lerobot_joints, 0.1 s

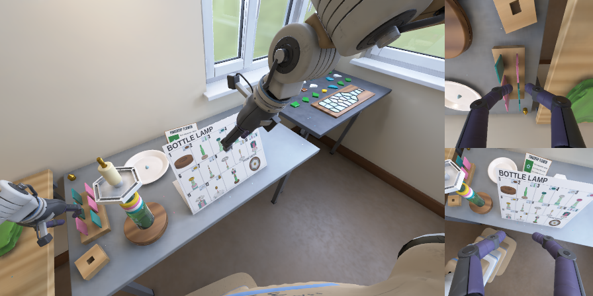R joints 136 33 -106 130 -65 10 -105, 380 -166 391, 38 17 -91, 42 -91 0, 46, tips 0 -31 146, 0 31 147. L joints 95 41 -121 92 -54 -15 66, 479 352 132, 31 9 -95, -28 96 0, 20, tips 0 19 146, 0 -18 147. Torso joints 506. Base. Head -20 45. Camera 98 -27 677, 66 -24 -71, -34 -94 0
{"right_j1.pos": 135.9, "right_j2.pos": 33.0, "right_j3.pos": -105.9, "right_j4.pos": 129.8, "right_j5.pos": -65.3, "right_j6.pos": 10.5, "right_j7.pos": -105.2, "right_grip.pos": 36, "right_thumb_x.pos": 0.0, "right_thumb_y.pos": -31.5, "right_thumb_z.pos": 146.1, "right_index_x.pos": 0.0, "right_index_y.pos": 31.0, "right_index_z.pos": 146.5, "left_j1.pos": 95.0, "left_j2.pos": 40.7, "left_j3.pos": -121.1, "left_j4.pos": 92.1, "left_j5.pos": -53.8, "left_j6.pos": -15.5, "left_j7.pos": 66.1, "left_grip.pos": 16, "left_thumb_x.pos": 0.0, "left_thumb_y.pos": 18.6, "left_thumb_z.pos": 145.8, "left_index_x.pos": 0.0, "left_index_y.pos": -18.2, "left_index_z.pos": 146.6, "t1.pos": 505.7, "forward.pos": 0.0, "left.pos": 0.0, "turn_left.pos": 0.0, "pan.pos": -19.9, "tilt.pos": 44.9}

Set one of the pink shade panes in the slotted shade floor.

{"right_j1.pos": 135.8, "right_j2.pos": 33.1, "right_j3.pos": -105.9, "right_j4.pos": 129.8, "right_j5.pos": -65.3, "right_j6.pos": 10.5, "right_j7.pos": -105.2, "right_grip.pos": 36, "right_thumb_x.pos": 0.0, "right_thumb_y.pos": -31.3, "right_thumb_z.pos": 146.1, "right_index_x.pos": 0.0, "right_index_y.pos": 31.8, "right_index_z.pos": 146.4, "left_j1.pos": 92.8, "left_j2.pos": 40.3, "left_j3.pos": -121.2, "left_j4.pos": 91.0, "left_j5.pos": -51.9, "left_j6.pos": -16.8, "left_j7.pos": 65.5, "left_grip.pos": 16, "left_thumb_x.pos": 0.0, "left_thumb_y.pos": 18.8, "left_thumb_z.pos": 145.9, "left_index_x.pos": 0.0, "left_index_y.pos": -18.1, "left_index_z.pos": 146.2, "t1.pos": 505.8, "forward.pos": 0.0, "left.pos": 0.1, "turn_left.pos": 0.0, "pan.pos": -19.8, "tilt.pos": 44.9}
